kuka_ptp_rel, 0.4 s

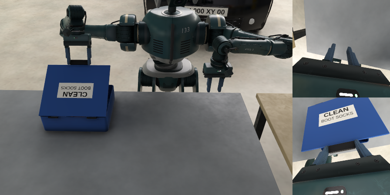R joints 108 106 -67 132 -75 106 28, 269 -415 224, 34 0 -94, 0 -100 0, 80. L joints 97 53 -81 128 103 -99 -100, 338 181 133, -1 -1 -100, 6 -100 1, 36. Torso joints 308. Base. Camera 1330 -73 831, -80 -3 -60, -3 100 -1

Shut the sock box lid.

R: PTP_REL {A1 -5.74, A2 6.46, A3 -9.83, A4 5.06, A5 -4.09, A6 -3.62, A7 -2.67}
R: GRIP(60.2)
L: PTP_REL {A1 0.14, A2 -0.09, A3 0.10, A4 -0.12, A5 0.19, A6 -0.14, A7 0.02}
SET_torso({t1 -1.3})
